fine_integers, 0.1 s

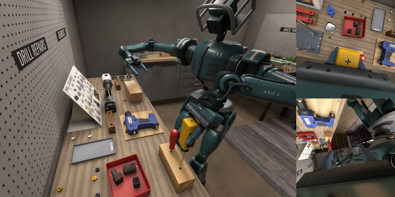R 357 -288 269, -17 85 -50, -98 -20 -1, 78. L 529 258 248, 46 -14 -88, -30 -95 0, 42. Base. Camera 844 475 592, -51 -70 -50, -82 57 3
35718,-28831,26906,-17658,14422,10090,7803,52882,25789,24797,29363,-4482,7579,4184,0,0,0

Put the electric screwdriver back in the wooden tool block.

35702,-28829,26911,-17658,14422,10089,7803,52924,25879,23497,29370,-4421,7591,3200,10,-23,-3
